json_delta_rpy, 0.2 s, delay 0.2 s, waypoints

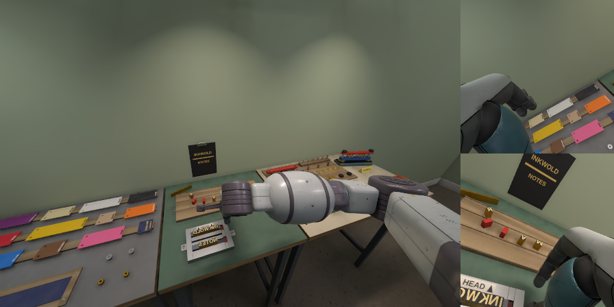R 614 -170 77, 5 1 -100, 95 -32 4, 12, tips 21 35 153, 23 81 155, 9 54 93. L 560 378 478, 0 0 -100, -100 0 0, 119, tips 22 14 152, 30 -130 154, 6 -130 154. Camera 211 -32 596, 82 -31 -48, -35 -94 0

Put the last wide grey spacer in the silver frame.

{"right": {"position": {"x": 33.8, "y": -39.0, "z": 0.4}, "rotation": {"roll": -0.3, "pitch": 0.1, "yaw": -4.3}, "grip": 0.11, "thumb": {"thumb_x": 0.8, "thumb_y": -0.6, "thumb_z": -0.5}, "index": {"index_x": 0.3, "index_y": 0.0, "index_z": -0.3}, "middle": {"middle_x": -0.3, "middle_y": 0.1, "middle_z": -0.3}}, "left": {"position": {"x": -0.1, "y": 0.6, "z": -0.3}, "rotation": {"roll": 0.0, "pitch": 0.1, "yaw": 0.1}}}
